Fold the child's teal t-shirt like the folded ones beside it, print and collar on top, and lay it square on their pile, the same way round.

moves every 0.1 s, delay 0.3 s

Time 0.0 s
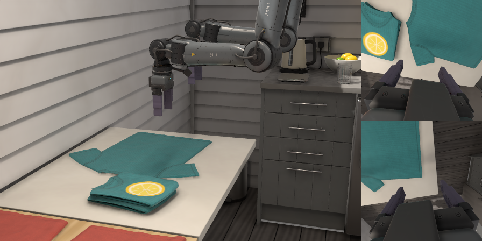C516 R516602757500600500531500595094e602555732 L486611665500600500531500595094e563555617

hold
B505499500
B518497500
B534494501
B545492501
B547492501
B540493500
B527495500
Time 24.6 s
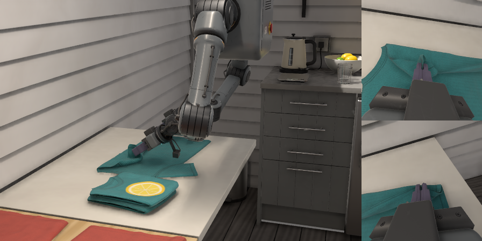C516 R472657760426558534542500591005e565600795 L458656689426558535543500591004e513598592

hold
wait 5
R498496501501500501500 L497493501501500501500
R496493502501500502500e503502498 L493485503501500502500
R494492502501500503500e505503497 L490483504501500503500
R494493503501500503500e505502497 L490484504501499503500
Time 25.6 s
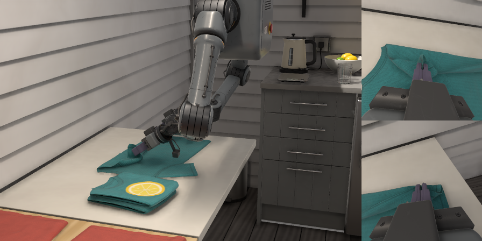C516 R472657760426557535542500591005e565600795 L457656689426558535543500590004e512598591

R494494503501500502500 L489486505501499502500
R494495503501500502500 L488488506501500502500
R493495504501500502500 L487489506501500502500
R493496504501500502500 L486489507501500502500
R492497504501500502500 L484491508501500502500e489499504
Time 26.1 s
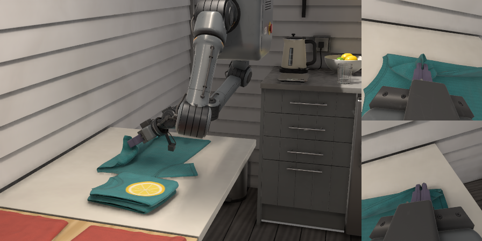C516 R469654761423553535542500591005e566601794 L452647691423554535542500591004e510598592

R492497504 L483493507501500502500e488499505
R492498503501500501500 L483496507
R493500503 L485499507
R493501503 L485499507
R493501504 L485500507
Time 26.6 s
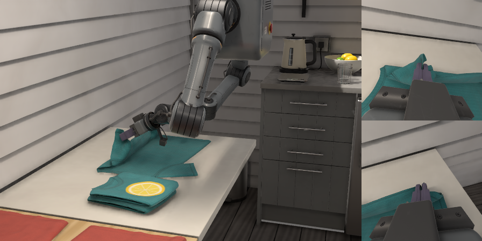C516 R465651763422550536542500591005e564601795 L443642695421550536542500591004e505598595

R493501504 L485500507
R494502504 L486500507
L491500504
R499500500
hold
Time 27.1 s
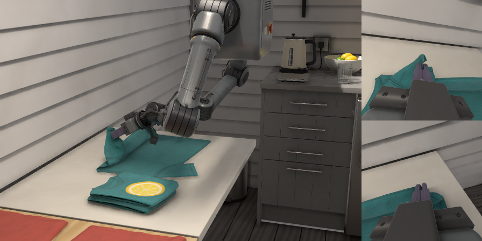C516 R461652765421550537542500591005e563600795 L435642699421550536542500591004e501599599

hold
hold
hold
hold
hold
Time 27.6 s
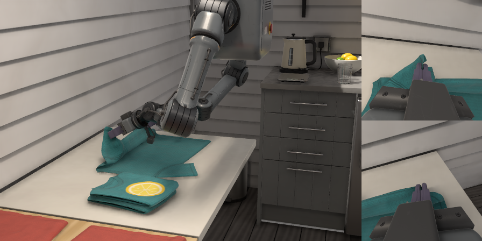C516 R461652766421550537542500591005e563600795 L434642700421550537542500591004e501599599

hold
R496500502498500496500 L493500503498500497500
R492501503496500492500 L486500507497500494500
R489501505495500491500 L483500510497500492500
R491501505495500490500 L484500509496500491500
R493502503495500489500 L486501507496500491500
R492502503495500489500 L486500507496500491500
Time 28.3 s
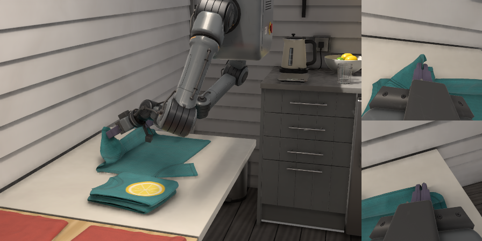C516 R458652766425557535542500591005e561599798 L430642702424555535542500591004e498599601

R492502503495500489500 L485501507495501491500e495504514
R493503503495500489500 L485502508495501490500e499507520
R493504503494499489500 L486504508495500489500
R494504503494499488500 L487507507495500488500
R495505503494500487500 L487511507494500488500
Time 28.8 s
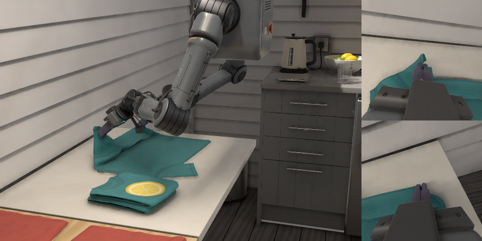C516 R454654768439574529543500590005e562599798 L421643706435570530542501591004e495601609

R494506503494500487500 L487513506494500488500
R494507503494500487500 L487514506494500488500
R495507503495500487500 L489514507494500488500
R495507503495500488500 L491514507494500488500
R496507502494500488500 L492514505495500489500
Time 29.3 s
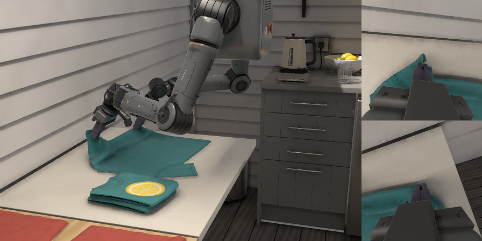C516 R451657770458589520542500591005e561608777 L414648710453585522542500591004e496606630

R497508501494500488500 L493515504495500489500
R497508500495500489500 L493516504495500489500
R497509502495500489500 L493516505495500489500
R497509502495500489500 L495516504495500489500
R498509501495500489500 L496517503495500490500
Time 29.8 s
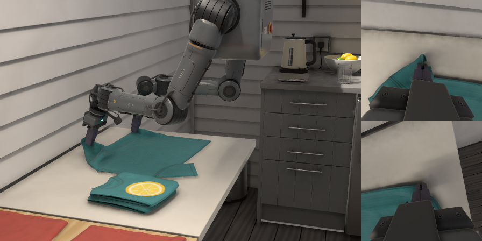C516 R449661771480598509542500591005e548610761 L409656713473595513542500591004e490602648

R499509500496500490500 L497517502495500491500
R499506500498500494500 L498510501497500494500
R500502500499500498500
hold
R502502500500500500500 L501502499
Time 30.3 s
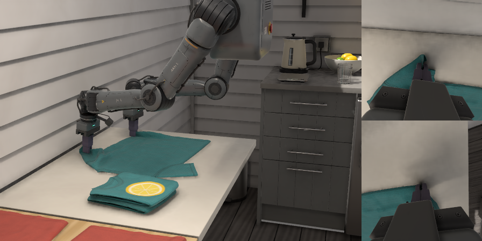C516 R447666772499600500542500591005e536607758 L406665714492600504542500591004e480593659

R501502500
R501502500500500500540 L500502499500500500540
R502502503500500500540 L497502499500500500540
R503502507500500500540 L494502498500500501540
R503502510500500500540 L492502498500500501540
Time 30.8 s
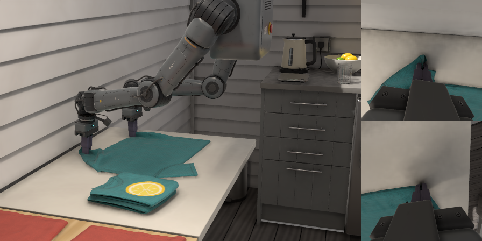C516 R447666772500600500542500591005e536607758 L406665715493600504542500591004e479592659

R503502509501500500535 L493502498500500500529
R503502509 L492502499
R503502508 L493502499
R503502506 L496502498
hold
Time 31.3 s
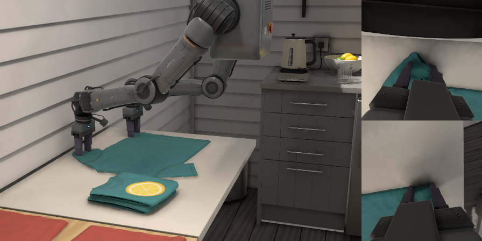C516 R448666776500600500542500591044e536607759 L402665714493600504543500590049e476589660

L500502498
hold
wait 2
R501497500500500500490 L500497499500500500490
R501491500500500500490 L500493499499500500490
R501488500500497501490 L500490499499502501490
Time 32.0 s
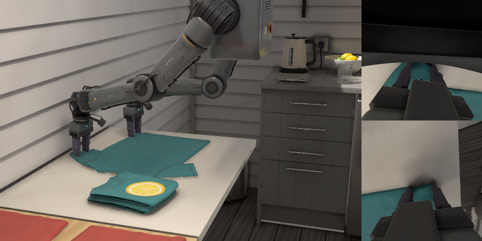C516 R448666777500600500542500591049e536607759 L401665714492600504543500590049e475588661

R500489501500494501500 L501490500500506501500
R501494501500490500503 L501494499500511500503
R501498500500485500500 L500498499499515500500
R501500501500483500500 L499499499499516500500
R502500501500484500500 L501500500499516499500
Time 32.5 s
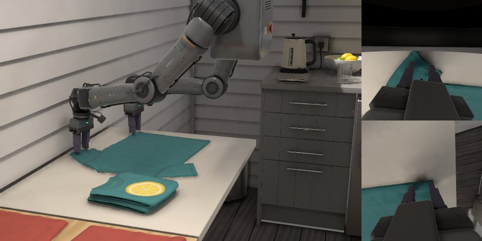C516 R449661777500600500534500594043e537607758 L401661714492600504551500586043e475589660

R502500501500484500500 L501501500499516499500
R501501501500483500500 L500500500499517500500
R501501501500483500500 L500500499499517500500
R502500501500484500500 L501500499499516499500
R502500501500484499500 L501500499499516499500
